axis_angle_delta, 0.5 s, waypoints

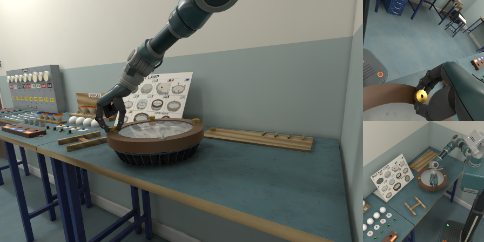R 333 -126 102, -1 0 -100, -28 96 0, 18, tips 14 29 124, 24 62 125, 6 63 125, -10 43 56, -22 42 51. Base. Camera -259 -481 249, 96 21 -21, 21 -98 -5

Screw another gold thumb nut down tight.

position: -0.2 0.0 -0.2; rotation: -0.01 -0.01 -1.00 35.2; gripper: 0.4; thumb: 0.2 1.1 -0.2; index: -0.2 -0.5 -0.1; middle: -0.1 -0.6 -0.3; ring: 0.0 0.0 0.0; little: 0.0 0.0 0.0
base: 0.1 0.0 -0.1
